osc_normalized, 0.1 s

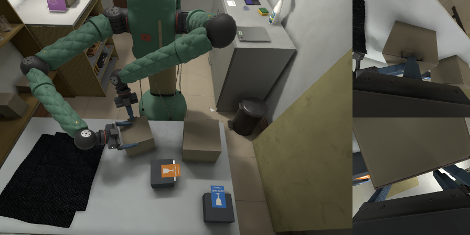R 788 -47 892, -39 82 -41, -92 -38 12, 110. L 689 -67 895, 53 22 -82, -38 93 0, 0. Base. Camera 1210 181 1657, -57 -1 -82, -4 100 1

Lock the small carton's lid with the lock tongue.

[0.000, 0.000, 0.000, 0.000, 0.000, 0.000, -1.00, 0.003, 0.002, 0.010, 0.007, -0.014, -0.001, 0.97, 0.000, 0.000, 0.000]
